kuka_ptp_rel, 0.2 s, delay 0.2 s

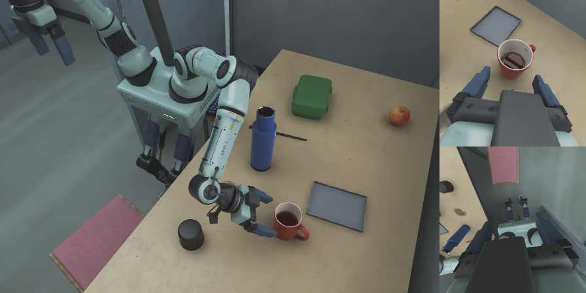R joints -47 21 2 61 -21 106 43, 297 10 446, 0 0 -100, 0 -100 0, 94. L joints 62 42 44 83 -95 84 131, 263 631 87, -38 66 -65, 87 50 0, 94. Torso joints 285. Camera 650 740 845, -54 -36 -76, -51 86 -4

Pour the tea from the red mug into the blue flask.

L: PTP_REL {A1 0.69, A2 1.45, A3 -1.14, A4 -1.48, A5 -0.95, A6 -1.89, A7 -0.46}
